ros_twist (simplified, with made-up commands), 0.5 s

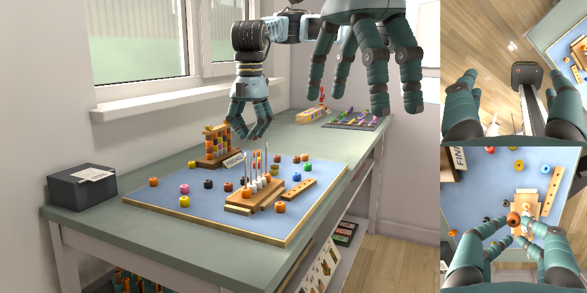R 443 -218 158, 1 0 -100, -70 71 -1, 17, tips 19 -16 131, 19 17 131, -19 11 128, -19 -9 128. L 446 185 289, 0 0 -100, 0 -100 0, 112, tips 19 66 131, 19 -66 131, -19 -66 131, -19 66 131. Base. Camera 684 526 337, -21 -94 -26, -97 23 -4

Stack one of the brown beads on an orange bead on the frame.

right_twist: {linear: {x: -0.032, y: 0.039, z: 0.008}, angular: {x: 0.00, y: 0.00, z: 0.00}}
right_gripper: {position: 0.003}
right_thumb: {thumb_x: 0.000, thumb_y: 0.000, thumb_z: 0.000}
right_index: {index_x: 0.000, index_y: 0.000, index_z: 0.000}
right_middle: {middle_x: 0.000, middle_y: 0.000, middle_z: 0.000}
right_ring: {ring_x: 0.000, ring_y: 0.000, ring_z: 0.000}
left_twist: {linear: {x: 0.000, y: 0.000, z: 0.000}, angular: {x: 0.00, y: 0.00, z: 0.00}}
left_gripper: {position: 0.112}
left_thumb: {thumb_x: 0.000, thumb_y: 0.000, thumb_z: 0.000}
left_index: {index_x: 0.000, index_y: 0.000, index_z: 0.000}
left_middle: {middle_x: 0.000, middle_y: 0.000, middle_z: 0.000}
left_ring: {ring_x: 0.000, ring_y: 0.000, ring_z: 0.000}
cmd_vel: {linear: {x: 0.000, y: 0.000}, angular: {z: 0.000}}
